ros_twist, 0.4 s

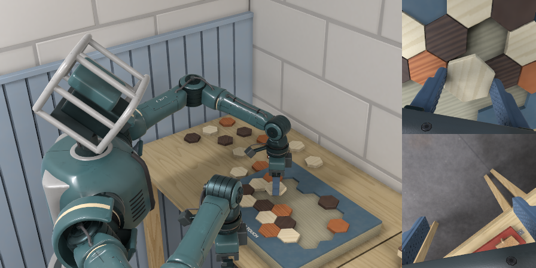R 331 -252 264, 0 0 -100, 0 100 0, 110. L 525 272 101, 0 1 -100, 15 99 1, 57. Base. Camera 274 -1179 1153, 2 86 -51, 100 -4 -4

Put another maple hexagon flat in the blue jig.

right_twist: {linear: {x: 0.000, y: 0.000, z: 0.000}, angular: {x: 0.00, y: 0.00, z: 0.00}}
right_gripper: {position: 0.110}
left_twist: {linear: {x: 0.112, y: -0.175, z: 0.015}, angular: {x: 0.00, y: 0.01, z: 0.31}}
left_gripper: {position: 0.047}
cmd_vel: {linear: {x: 0.000, y: 0.000}, angular: {z: 0.000}}
